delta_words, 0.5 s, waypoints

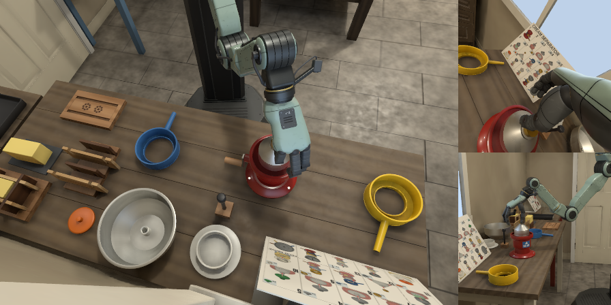R 115 618 316, 1 100 0, 22 0 -98, 64, tips 27 18 149, 31 101 150, 8 101 150, -13 48 79. Base. Camera 847, -6 88 46, 100 6 0

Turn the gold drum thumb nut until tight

R right 18 down 1 away 10 tipaway 0 open 11t487489499i500500500m500500500r500501499 B500500500
